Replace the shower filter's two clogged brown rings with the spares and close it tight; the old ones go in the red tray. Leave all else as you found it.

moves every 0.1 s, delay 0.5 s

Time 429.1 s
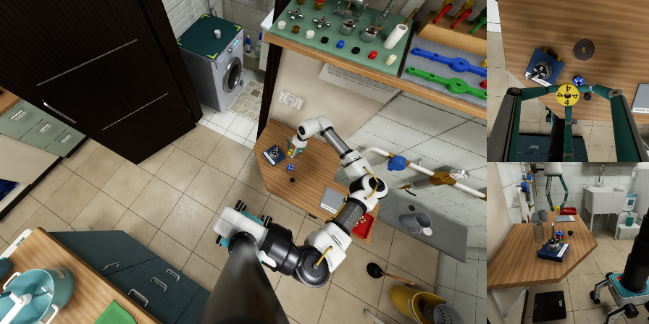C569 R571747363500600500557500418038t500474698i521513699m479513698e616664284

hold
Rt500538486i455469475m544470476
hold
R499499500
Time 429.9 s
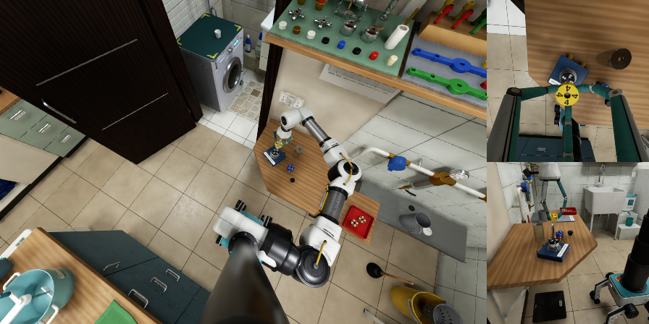C569 R554750377500600500557500418038t500474698i521513698m479513698e598667300

R499513499
R499515499
R498516499t500538486m544469476
R499519500
R499522500
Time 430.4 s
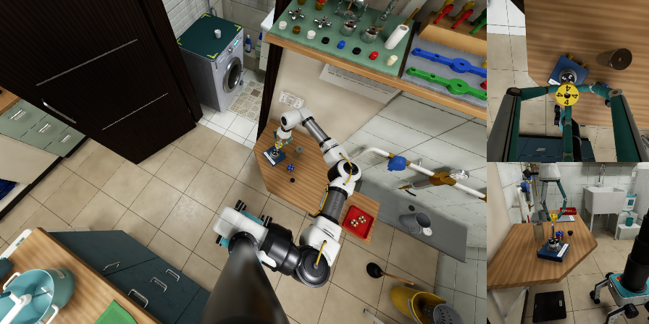C569 R554751377500600500557500418038t500474698i521513698m479513698e598667300

R499526500
R499529499t500537486m543469477
R499532499
R499533500
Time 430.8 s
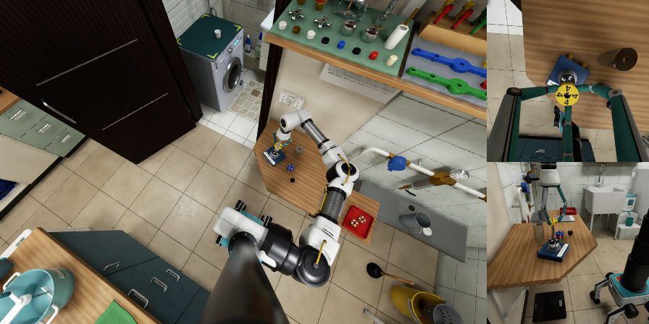C569 R554756377500600500557500418038t500474698i521513698m479513698e598669300

R498530500
R498525500t500529490i465475483m534476484
R498517500t500510497i488491496m512491496
R499510500t500499500i501500500m499500500
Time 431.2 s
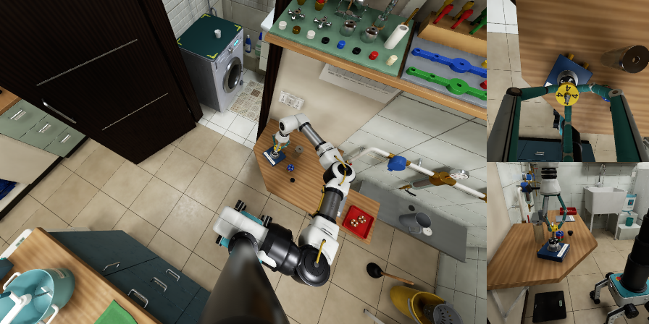C569 R554765377500600500557500418038t500474698i521513698m478513698e596673300

R499504500t500499500i501501500m499501500
Rt500499500i501501500m499501500
Rt500498500i501500500m499500500
Rt500494500i506503500m494503500
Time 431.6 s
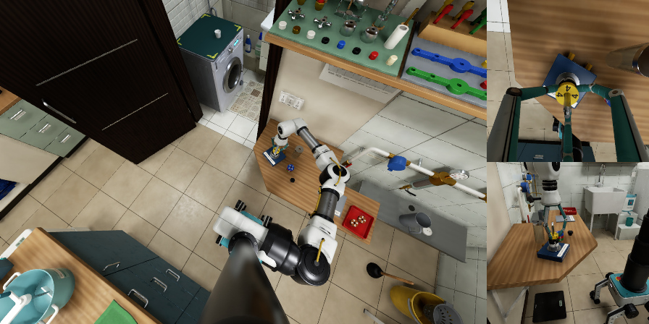C569 R554774377500600500557500418038t500473698i521513698m478513698e594678300

Rt500493501i508503500m493504500
Rt500496501
Rt500499501i503501501m498501501
R499499499
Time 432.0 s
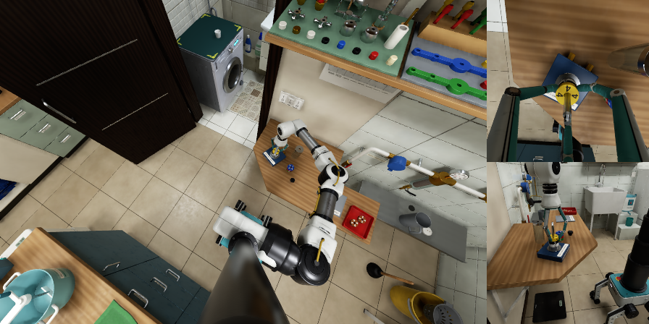C569 R554776377500600500557500418044t500471698i523515699m476515699e593680300

hold
R499500499
hold
hold
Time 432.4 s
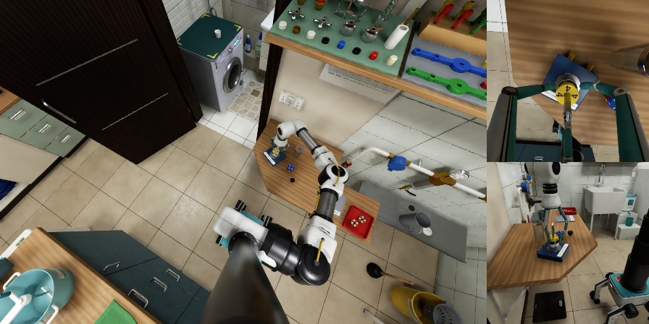C569 R554776377500600500557500418059t500464699i531518700m469518700e593680300

R499489499
R499477499
R499459499
R499447499
R501439497
R504438494500501500500
R512449487
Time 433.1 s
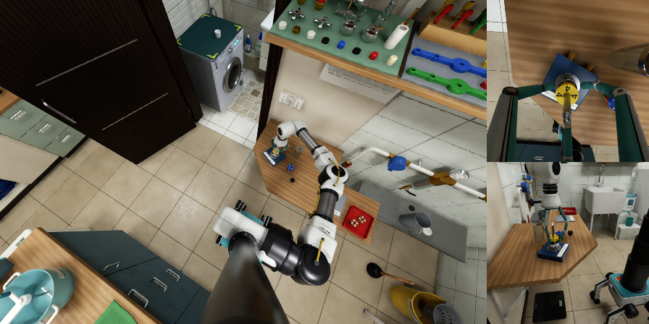C569 R554776377500600500557500418059t500464699i531518700m469518700e593680300

R519465479500502500500
R530488469499502500500
R536507463499503500500
R539524461
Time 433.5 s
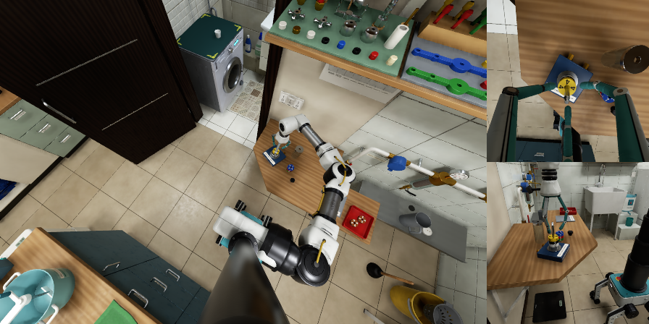C569 R554762377500600500557500418059t500464699i531518700m469518700e597673300

R538536461500503500500
R535544464
R531549466500503500500
R527552472
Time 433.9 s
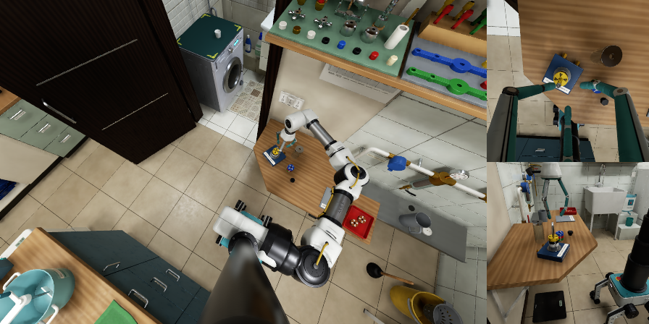C569 R560749372500600501556501417059t500464699i531518700m469518700e605666295

R523553476499503500500
R515547483
R509538490500502499500
R504523495
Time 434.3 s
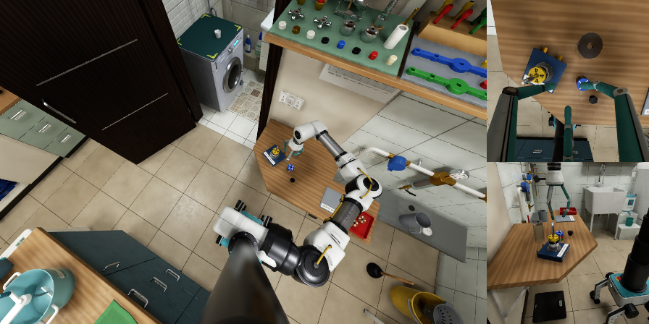C569 R572759360500600501553501415059t500464699i531518700m469518700e616670284

R501512497
R499503499
R498500499500500500500
hold
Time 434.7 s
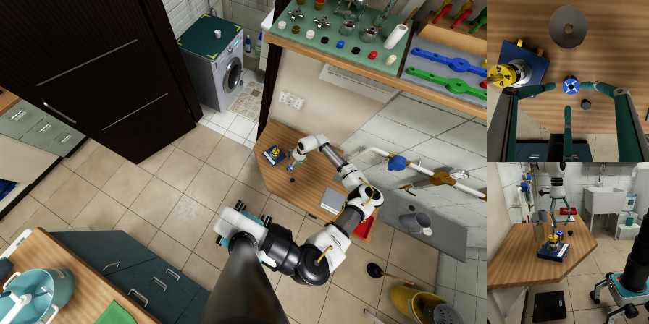C569 R580775352499600500551500414059t500464699i531518700m469518700e619678276

hold
R498507500
R497516499
R497529499
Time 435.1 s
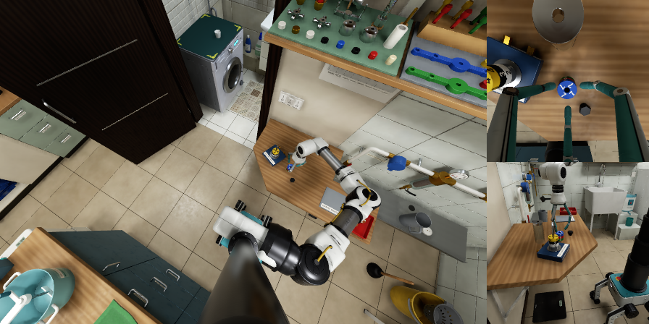C569 R581781351500600500550500413059t500464699i531518700m469518700e619680276

R497535499
R498534499500500500500
R499528500t500502501i497499500m503498500
R499519500t500504501i495497500m505497500
R499511500t500505500
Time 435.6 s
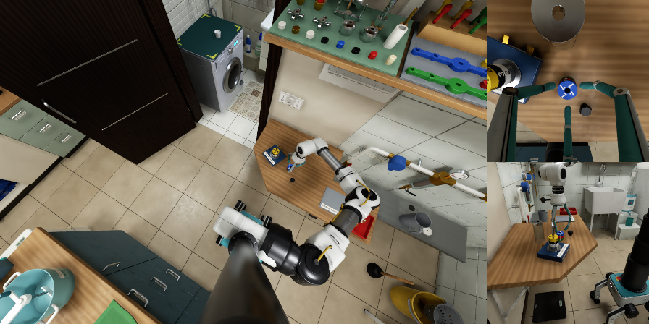C569 R581783351500600500550500413059t500464699i531518700m469518700e619681276

Rt500506500i495497500m505497500
Rt500503499i498499499m502499499
Rt500515496i481489494m518489494
R498499499t500531489i462478484m538478484
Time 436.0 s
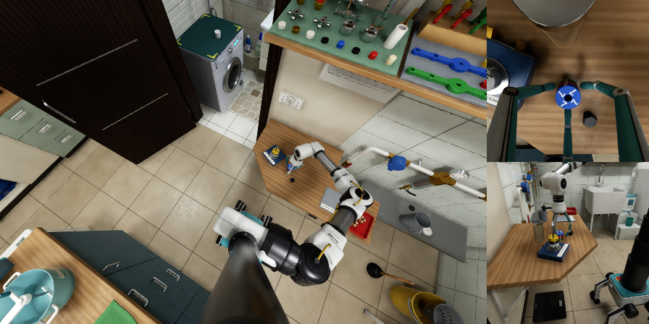C569 R581794351500600500550500413058t500465699i531518700m470518700e616687277

Rt500544481i447469470m552470471
Rt500541483i449470472m550472473
Rt500537486i451470474m547474476
R499497500t500534487i454470475m547475476
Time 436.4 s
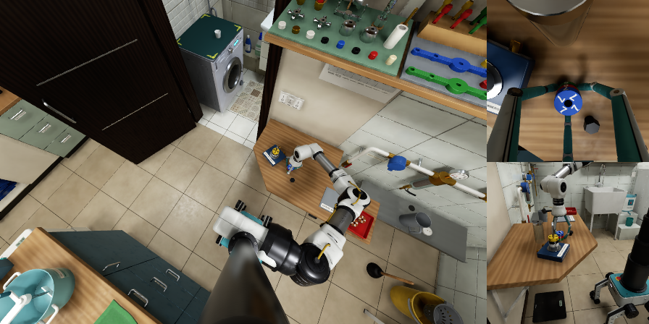C569 R581797351500600500550500413045t500471700i525515700m475514699e615688277

R499490500i454470476m547475477
R499479500m546476477
R496463503i452470475
R493449506
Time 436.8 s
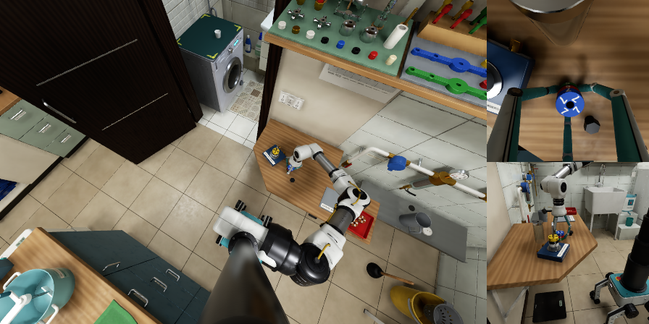C569 R581797351500600500550500413038t500476697i523515699m478512698e615688277

R487439511e506470508
R483435515i453470476m547476477e502468513
R478435520
R474437523
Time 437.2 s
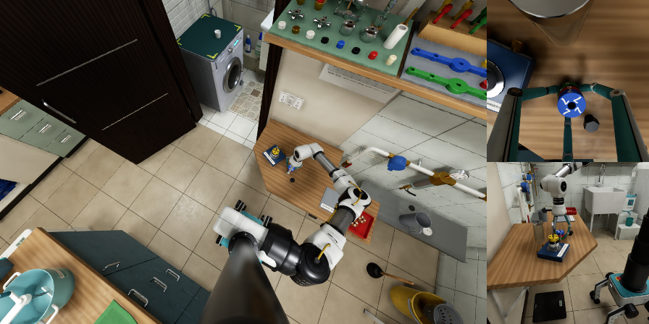C569 R581795351500600500550500413038t500476697i523515699m478512698e615687276

R469439528
R466442531t500533488i453471476m546476477
R462447534
R461453536
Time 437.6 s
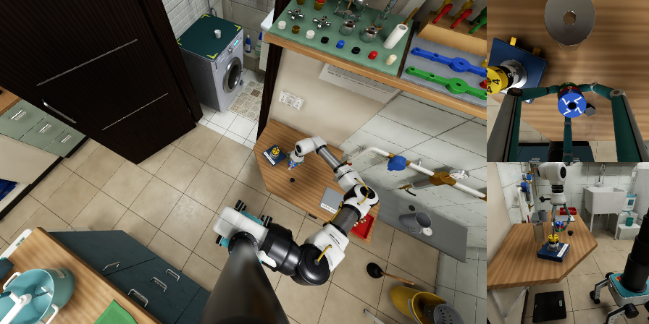C569 R578778354500600500550500413038t500476697i523515699m478513698e617679278

R461465536i454471476m546477477
R464479533
R472497525
R481510516
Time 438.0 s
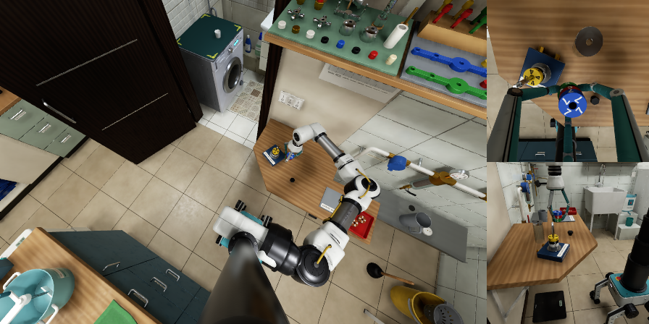C569 R569759362500600500550500413038t500476697i524514699m479513698e613670286

R490512508
R496508502
hold
Rt500532489i453472476m545477478
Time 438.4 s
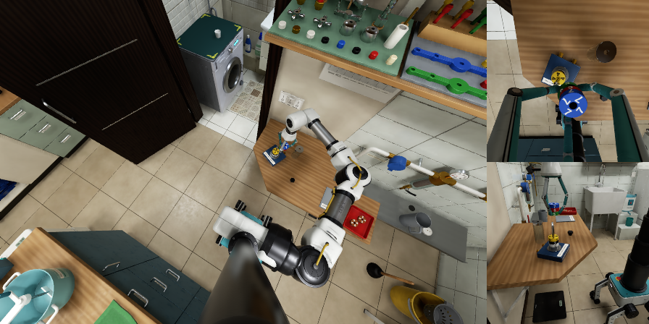C569 R558747373500600500550500413038t500476697i524514699m479513698e603665297

hold
hold
R498502500
R497505500
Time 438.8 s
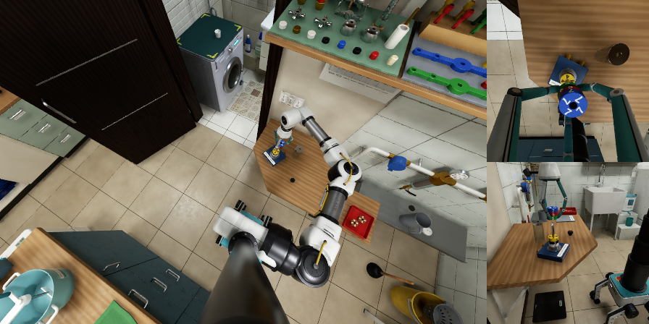C569 R554750377500600500550500413038t500476697i524514699m479513698e598667300

R497509500
R498512500t500531489i454472476m545478478
R498514500
R499516499
R499518499
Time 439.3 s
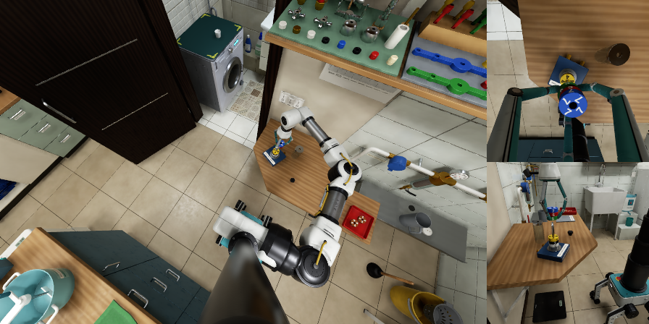C569 R554750377500600500550500413038t500476697i524514699m479513698e598667300

R499519499t500532489i452472475m546478477
R499521500
R499523499
R499524499
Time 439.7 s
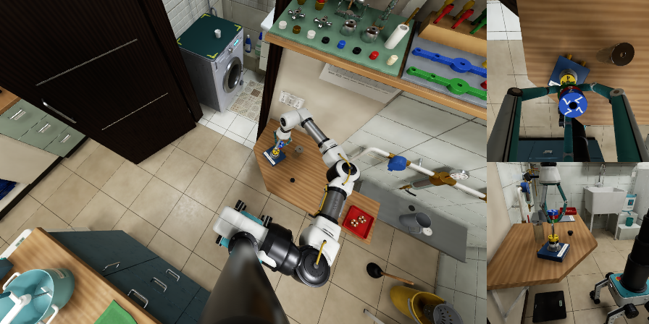C569 R554754377500600500550500413038t500476697i524514699m479513698e597669300

R499523499
R499522499
R499520499t500524493i463478484m536483485
R499515499t500508498i487492496m513494496
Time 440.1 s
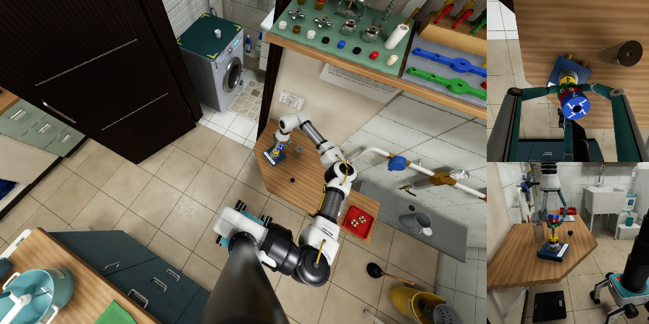C569 R554760377500600500550500413038t500476697i524514699m479513698e596672301

R499510500t500499500i500501500m499500500
Ri501501500m499501500
Rt500499500i501501500m499501500
Rt500498500i501500500m499501500
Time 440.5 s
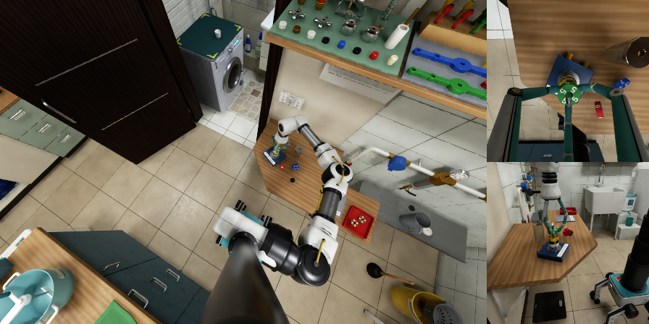C569 R554768377500600500550500413038t500476697i524514699m479513698e595676300

R499499499t500494500i504502500m495503500
Rt500492501i505502500m493504500
hold
Rt500497501m497501501
